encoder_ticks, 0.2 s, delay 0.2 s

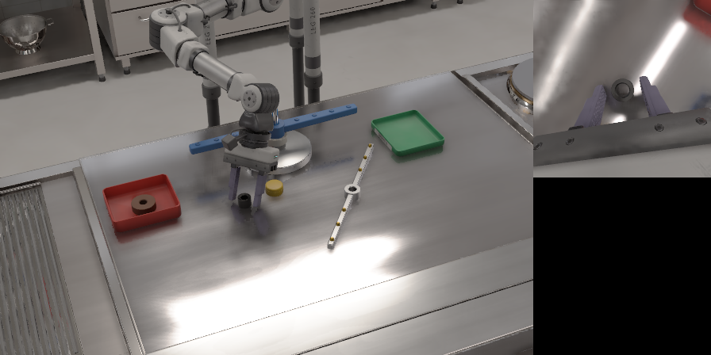R joints 51 95 -95 88 -109 77 73, 883 -130 19, 36 -24 -90, -55 -84 1, 49. Torso joints 638. Camera 2325 -223 1152, -80 8 -60, 13 99 -4
2632,3133,965,3045,808,2923,2878,49,638

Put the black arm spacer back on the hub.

2632,3133,964,3046,808,2923,2878,15,638
